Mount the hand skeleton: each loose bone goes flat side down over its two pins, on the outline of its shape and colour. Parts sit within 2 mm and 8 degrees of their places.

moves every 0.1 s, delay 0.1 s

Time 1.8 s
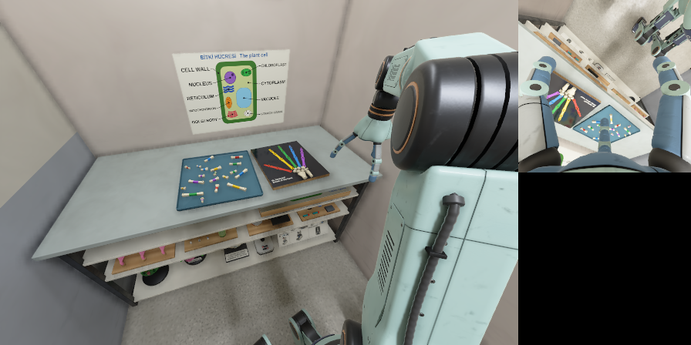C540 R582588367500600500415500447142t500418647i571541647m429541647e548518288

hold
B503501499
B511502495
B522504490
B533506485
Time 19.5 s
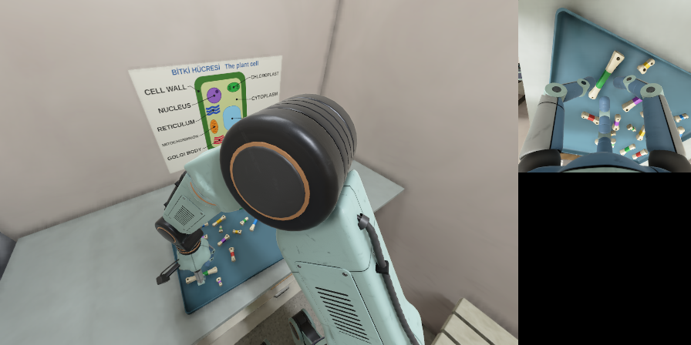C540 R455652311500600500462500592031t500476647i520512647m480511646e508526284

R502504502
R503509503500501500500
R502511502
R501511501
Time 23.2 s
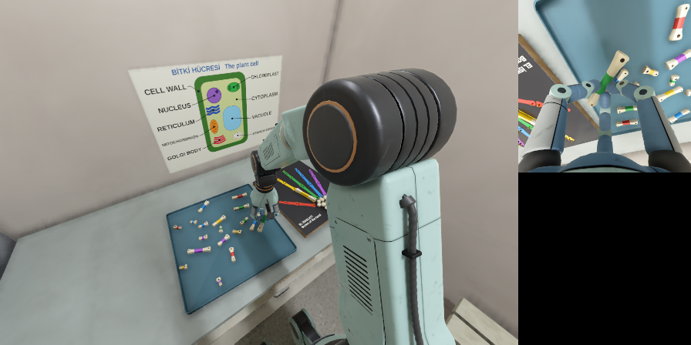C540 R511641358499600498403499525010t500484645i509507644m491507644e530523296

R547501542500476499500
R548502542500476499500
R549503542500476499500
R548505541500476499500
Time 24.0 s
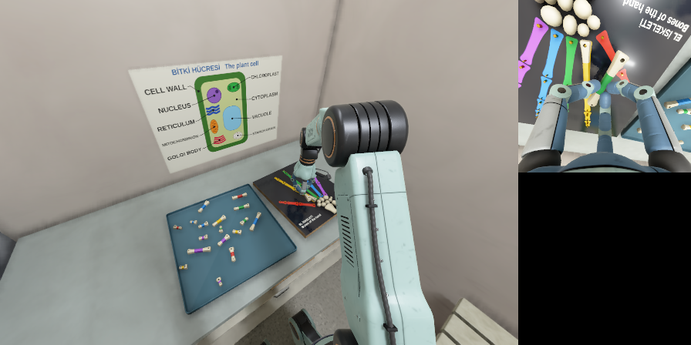C540 R551643392500600497409499458010t500484645i509507644m491507644e542538318

R520510518501490500500
R511509510501494499500
R505506504
R501503502
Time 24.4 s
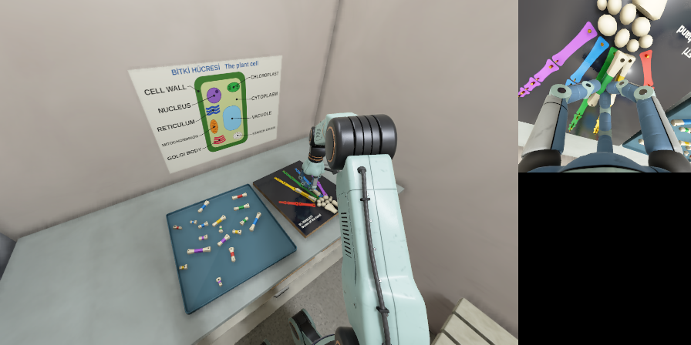C540 R560648400501600497417499444010t500484645i509507644m491507644e547546325

R500502500
hold
R500500500
hold
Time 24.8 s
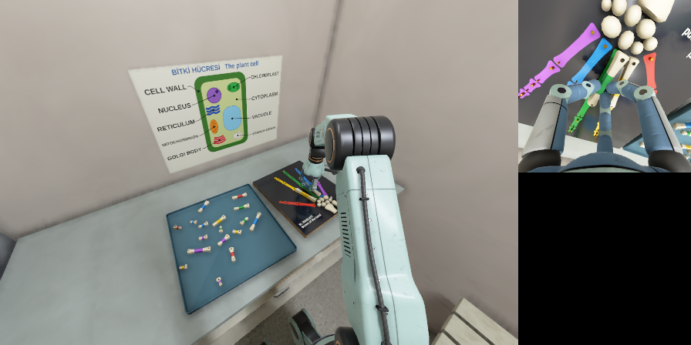C540 R561649400502600497418500443010t500484645i509507644m491507644e547546325

hold
R500502501497500502500
R500505502495499504500
R500506502496499504500
R500506500
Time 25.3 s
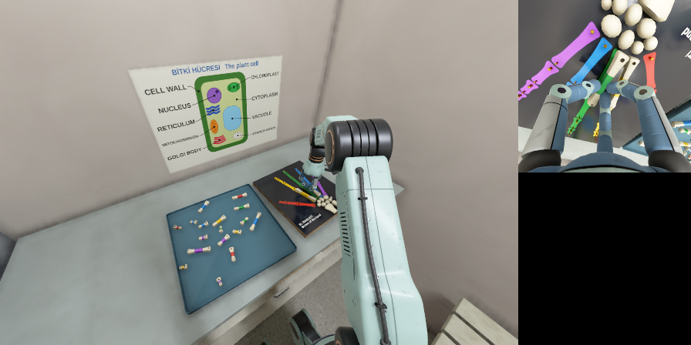C540 R561650401498600493418494443010t500484645i509507644m491507644e549550328

R499506499
R499506500
R500505500
R500504500
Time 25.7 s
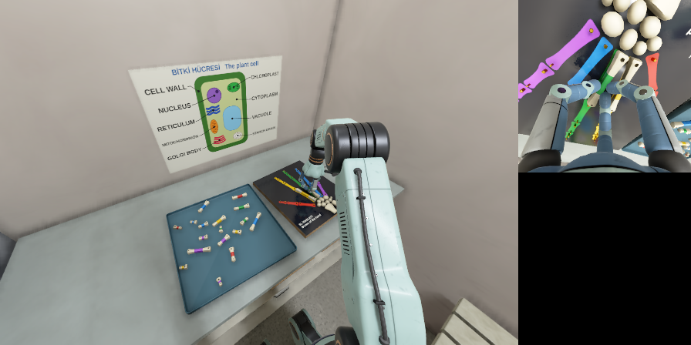C540 R560652400497600492418493443009t500484645i509507644m491506644e549551329

R500503500
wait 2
Rt500505499
R500500500t500503499i500499500m500499500
Rt500499501i505501502m495502502
R500500500t500496501i508503503m492503503
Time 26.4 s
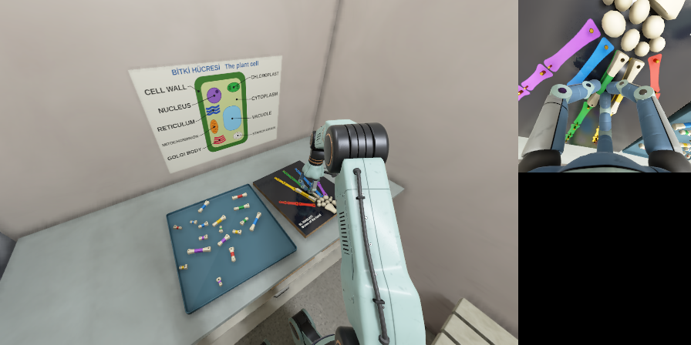C540 R560653400497600492418493443010t500485646i509507644m491507644e549551329

Rt500495501i508503503m492503503
Ri506503502m494502502
Rt500497500i503501500m498501500
Ri501500500
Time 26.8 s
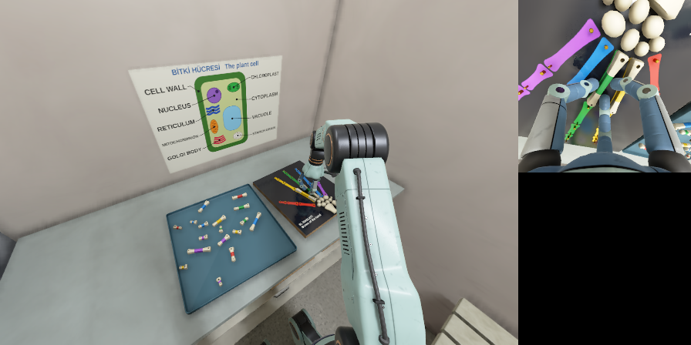C540 R560653400497600492418493443024t500480646i517510647m483510647e549551329

R500500500
R500497500t500499501
R500494500
R500490500t500501500
R499486499500501500500
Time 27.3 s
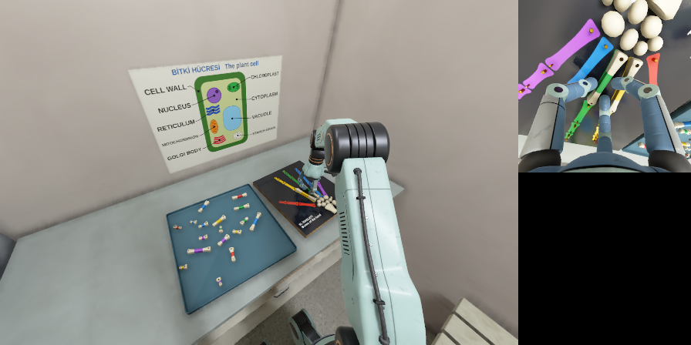C540 R560651400497600492418493443025t500479647i518510647m483510646e549550328

R494485496500503500500
R488486492501505500500
R476488484501510499500
R465490476501516499500
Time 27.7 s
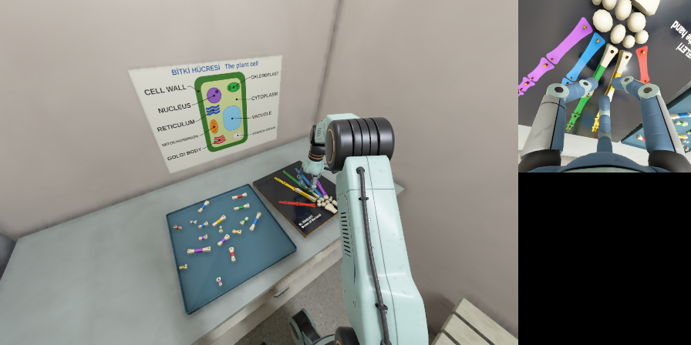C540 R558646399497600493416493446024t500480647i518510647m483510646e547546325

R456493470501520499500
R450496466501522500500
R448498465501522500500
R449500465501523499500
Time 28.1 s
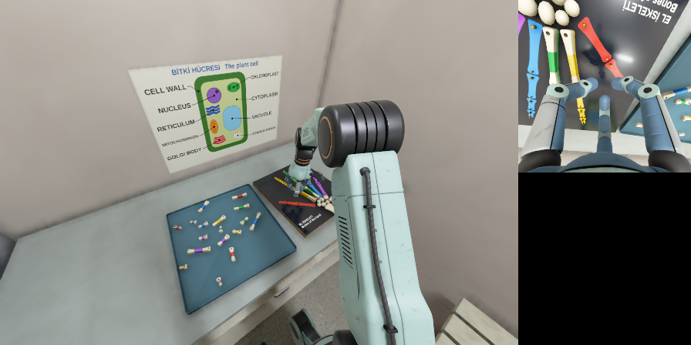C540 R539643386497600496404496472024t500480647i518510647m483510646e538535314

R448503464501524499500
R449505465500523499500
R448508465500523499500
R450510466500522499500
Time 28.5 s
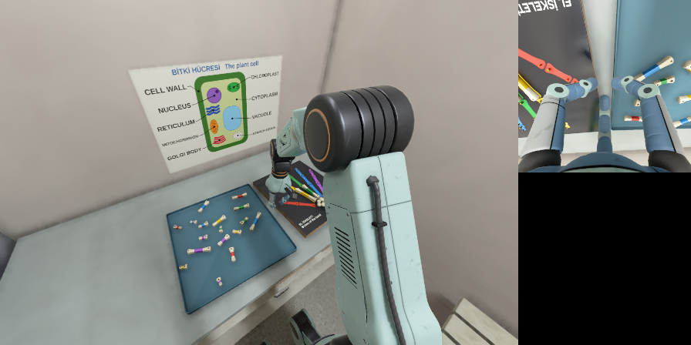C540 R513644369499600499401499511024t500480647i518510647m483510646e528528302

R459511472500519500500
R467511478500515500500
R479512486500510500500
R487512492500506500500
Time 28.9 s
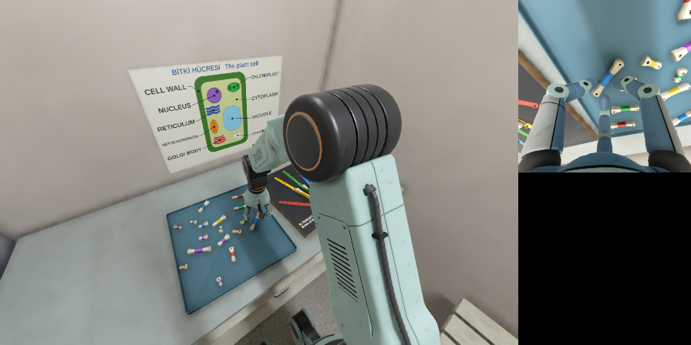C540 R497649358500600500407500536024t500480647i518510647m483510646e522528299

R494508496
R499504499
R501502500
hold
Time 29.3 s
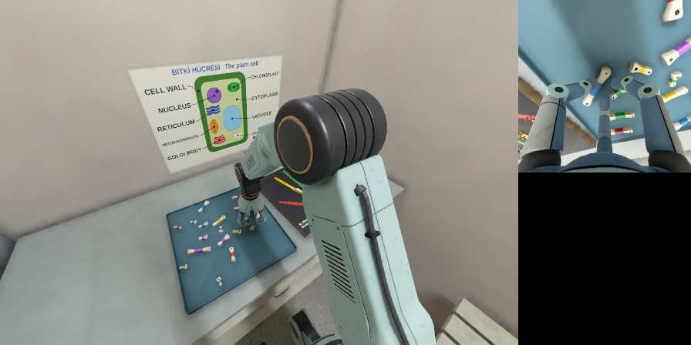C540 R494652356500600500408500539024t500480647i518510647m483510646e521529300

hold
hold
R500502500t500495500i504503500m496503500
R500504500
R500506500
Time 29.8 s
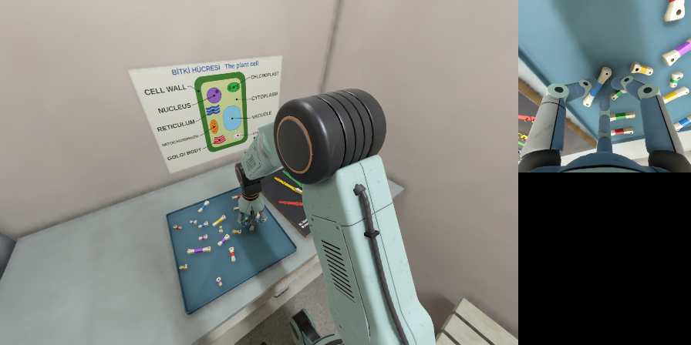C540 R494653356500600500408500539026t500479647i518510647m482510646e521529300

R500507501
R500508501m499500500
R500510500
R500508499
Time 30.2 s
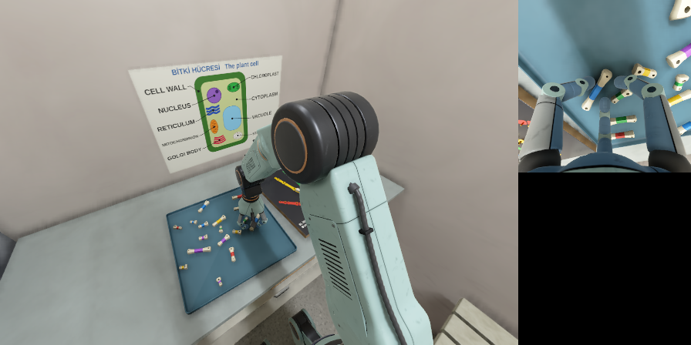C540 R494656356500600500408500539034t500475647i522513647m479513646e520531302

R500505500
hold
hold
Rt500506500i495497500m505497500
Rt500512500i489494500m510494500
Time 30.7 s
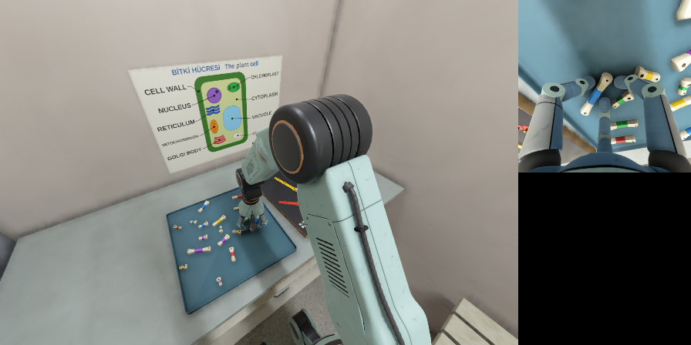C540 R494658356500600500408500539034t500475647i522512647m479512646e520531303

R500500500m510494500
Rt500503499i495497498m505497498
Rt500504497i494496496m506496496
Rt500505496i494496495
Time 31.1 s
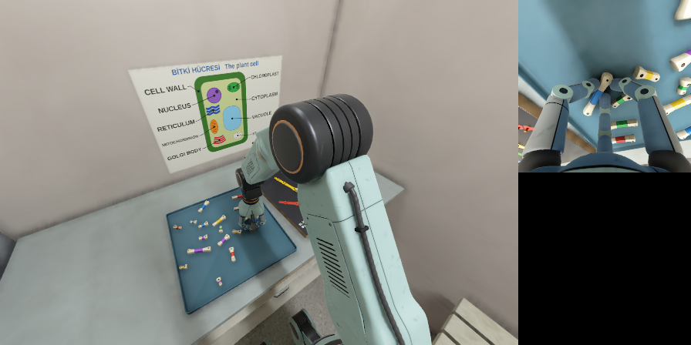C540 R494658356500600500408500539017t500483647i514509647m487508646e520531303

R500497500t500508497i493495496m506496497
R500493500t500505498i497497499m502498499
R500489500t500505499
R500488500
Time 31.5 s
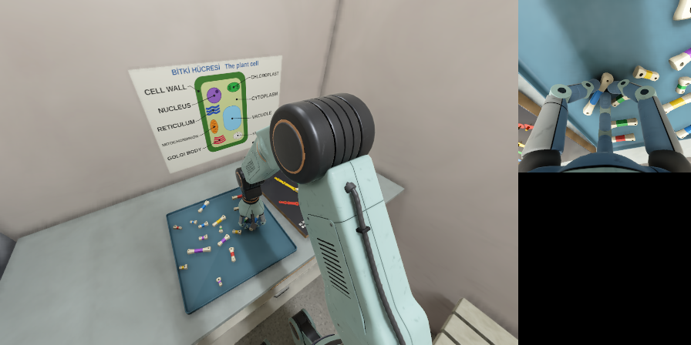C540 R494657356500600500408500539012t500484646i510508644m490507644e520530302

R500492500
hold
hold
hold
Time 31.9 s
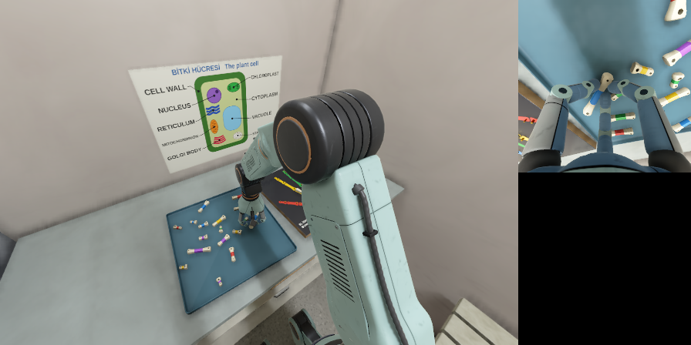C540 R494653356500600500408500539012t500484647i510508645m490507644e521529300

R505488503500504500500
R510477507500509500500
R518476512500517500500
R526482518500524500500
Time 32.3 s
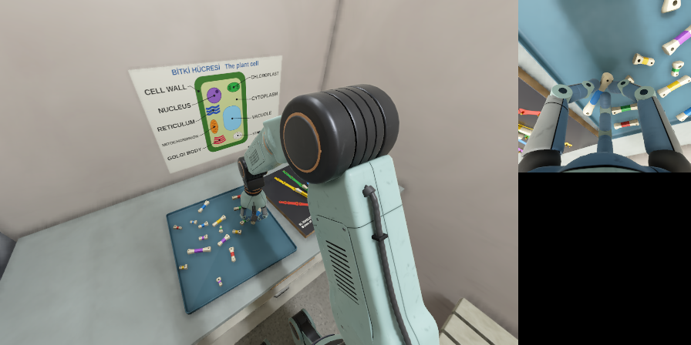C540 R499646359500600500414500552012t500484647i510508645m490507644e524526298

R533488524500530500500
R537493526500534500500
R539497527500536500500
R539500527501536500500
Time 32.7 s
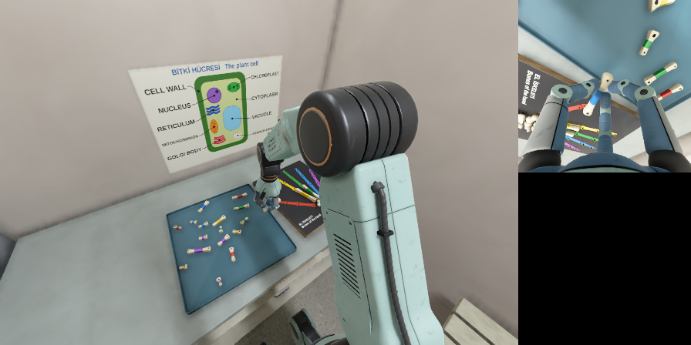C540 R512642369499600500444500583012t500484647i510508645m490507644e528527300

R538501527501535500500t500506497i497496498m502497499
R538500527500535500500i496496498m503497499
R539500527500535499500t500507497i496495497m504496498
R538500527501535499500
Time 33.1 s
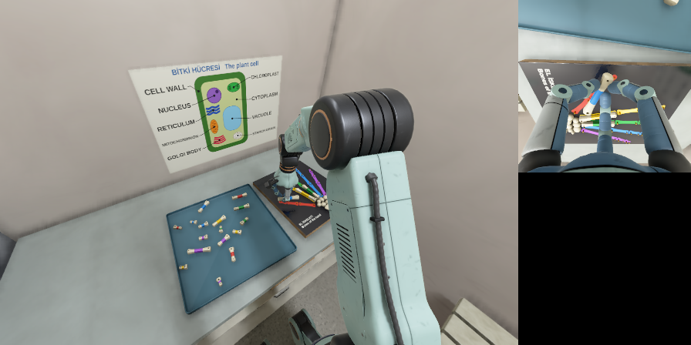C540 R531642382500600500502500600011t500484646i510508645m491507645e535531309

R538500527501536500500i496495498
R538500527501536500500
R538502527501536499500
R539504527500536499500
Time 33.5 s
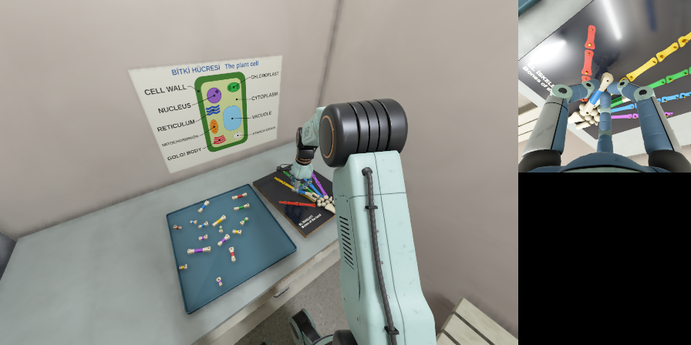C540 R549642394500600501554499584010t500484647i509508645m491507644e542538317

R538505526500535499500
R535506525501533499500
R529507521501528499500
R524508517501522500500
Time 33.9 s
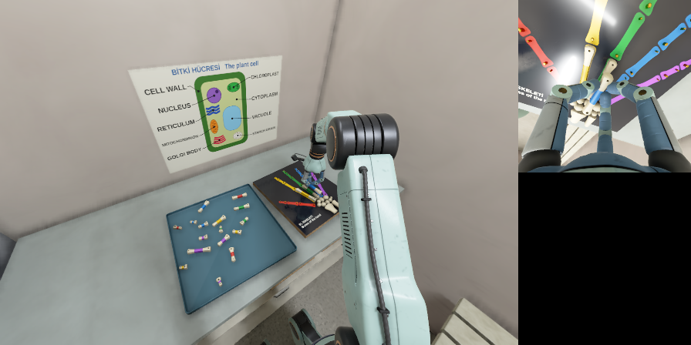C540 R564645404502600500588499548010t500484647i509508645m491507644e549547326

R516508511501514500500
R510507507501509500500t500505498i499497499m500498500
R504505503500504499500
R501503501
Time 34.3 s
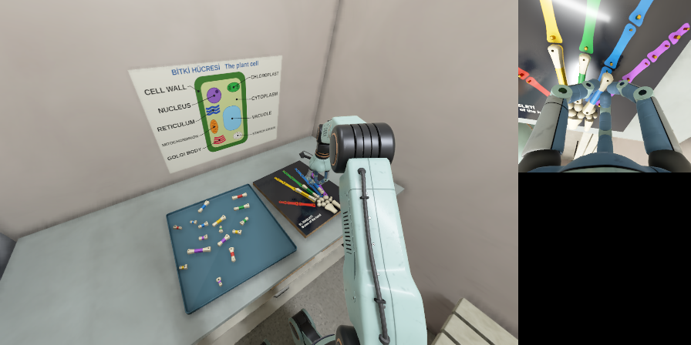C540 R569648408501600501594498534010t500484647i509508645m491507645e552551329

R499502500
hold
hold
hold
R498502499501505499500
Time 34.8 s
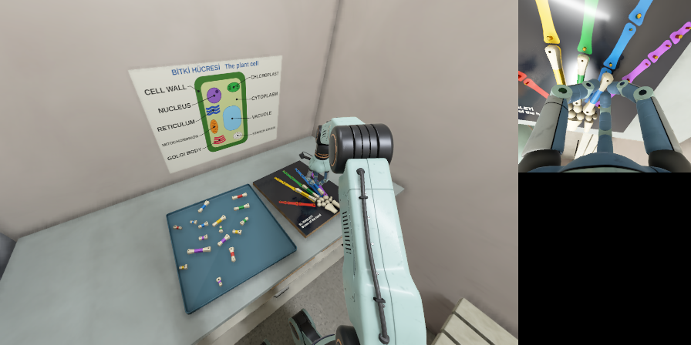C540 R569649408502600500594498534011t500484647i509508645m491507645e551552329

R497505498502510498500
R498507499502507498500
R499507500
R500507500
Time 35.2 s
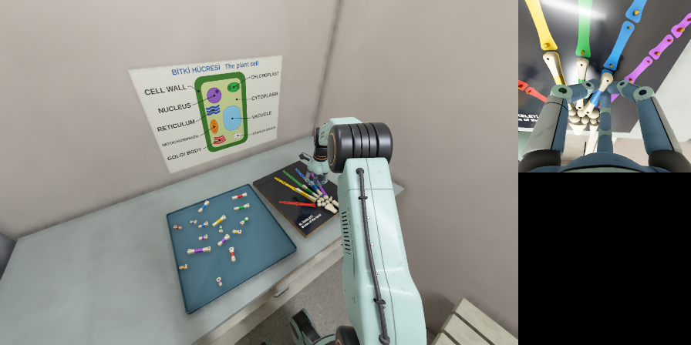C540 R568651408505600502597495525011t500484647i509508645m491507645e550551329

R500506500
R500506500
R500507500t500506498i498496499m501497499
R500507500t500507497i497496498m502496498
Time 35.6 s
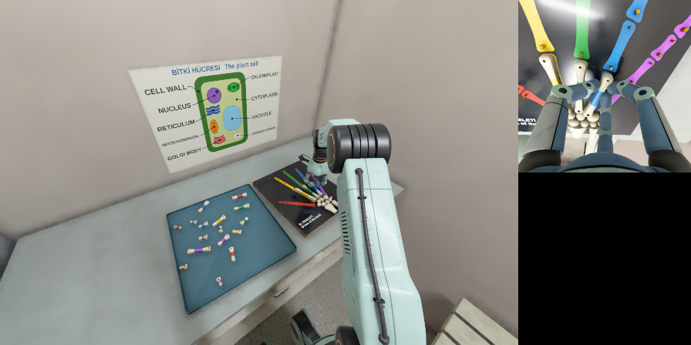C540 R568652408505600502597495525010t500484646i508508645m492507644e550552329

Ri497495498
hold
hold
Rt500505497i499496498m500497499
R500501500t500499499i505500500m495500501
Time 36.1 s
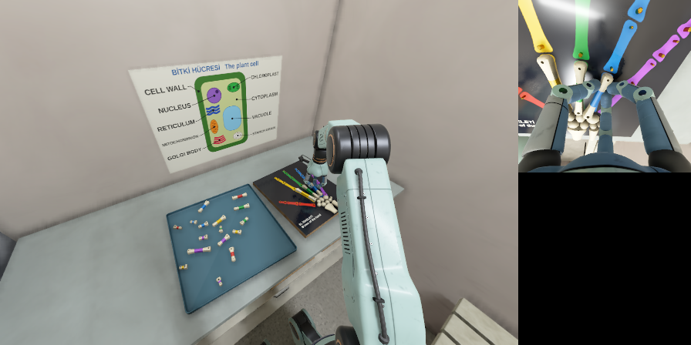C540 R568653408505600502597495525009t500484646i508508644m492507644e550552330

R500500500t500493500i511503502m488504503
Rt500491500i513504502m486505503
R501499501t500492501i513504503m487505503
Rt500496500i508503501m492503501
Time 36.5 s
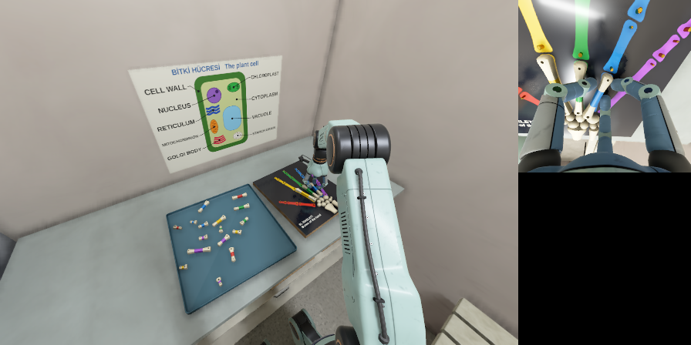C540 R568653407505600502597495525028t500477646i518511646m482511646e550552329

R502499500t500499500i502501500m498501500
R502499500
R502497500i499500500m501499500
R501494500
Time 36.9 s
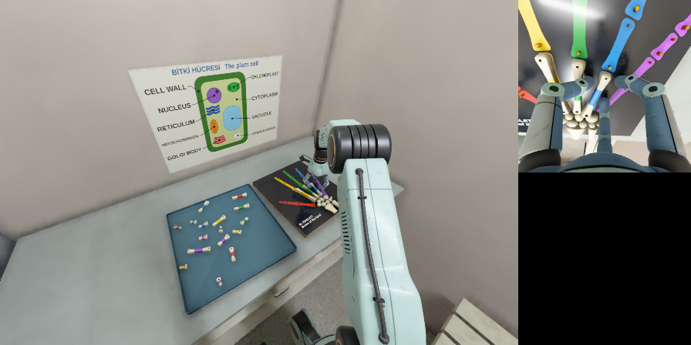C540 R569652408505600502597495525035t500475646i522512646m478513647e551552329

R500489500
R499486500
R494486498500497500500
R486487496500493500500
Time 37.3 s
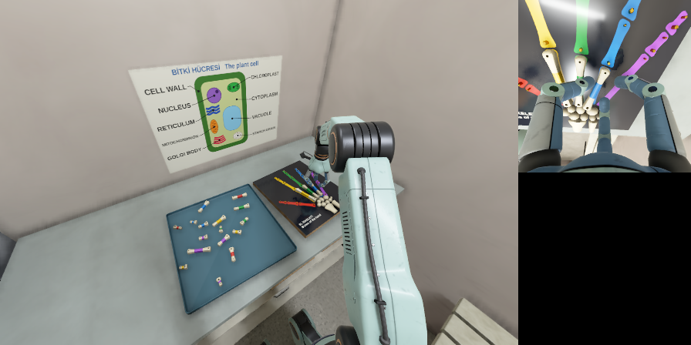C540 R568647407504600502596495527035t500475646i522513647m478512647e550549327

R472488491499486500500
R460491487499478501500
R449493485499473501500
R443496482499470501500
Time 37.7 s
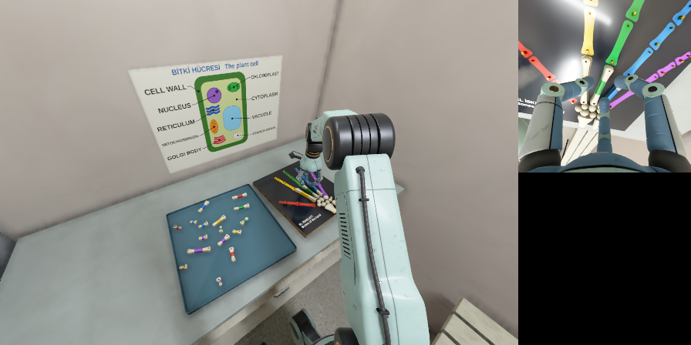C540 R555643403503600503587496550035t500475646i522513647m478512647e545545324

R441498481499468501500
R440499482499467501500
R442500482499469501500
R441501482499469501500
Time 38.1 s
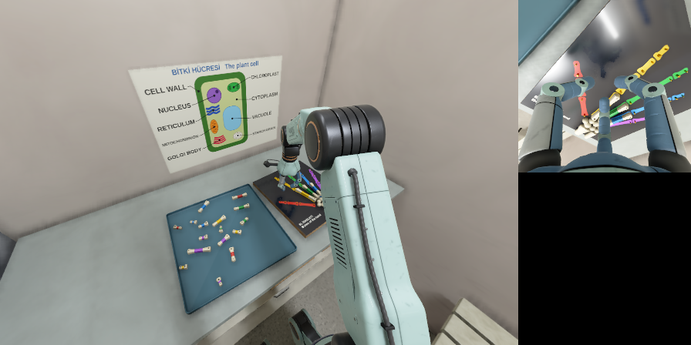C540 R525642394501600503548497588035t500475646i522513647m478512647e532538316

R442503482499469500500
R442505482499469500500
R442508482498469501500
R444510483498470501500
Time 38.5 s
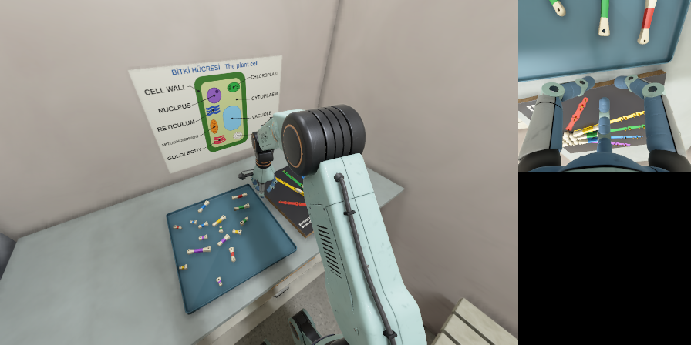C540 R500645387500600501502499600035t500475646i522513647m478512647e522539314

R453511486499475500500
R464512489500480500500
R476513493500487501500
R485512496500492501500
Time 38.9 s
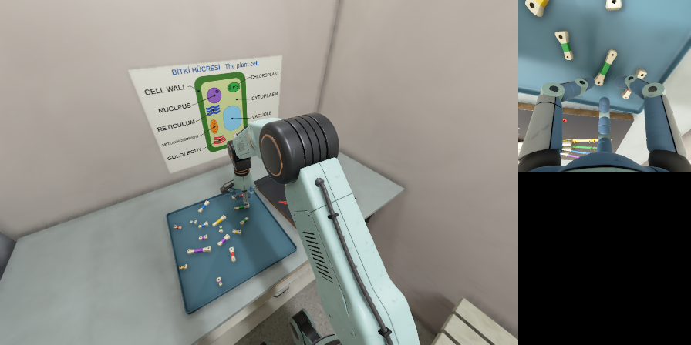C540 R484649382500600501473500596035t500475646i522513647m478512647e516541313

R493508498
R498504499500499500500
hold
hold
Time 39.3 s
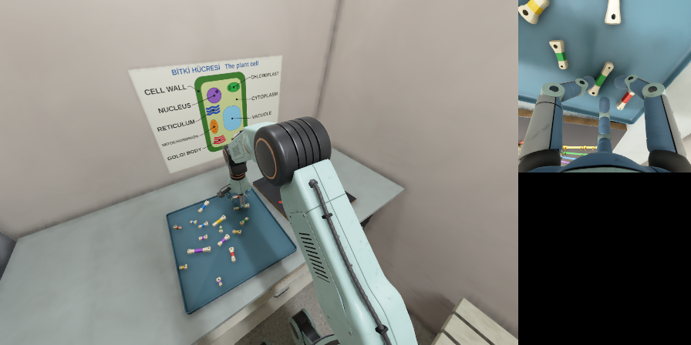C540 R481652381500600500468500595035t500475646i522513647m478512647e514543314

hold
R501504500
R500509499
R500512499499499500500
R500512499
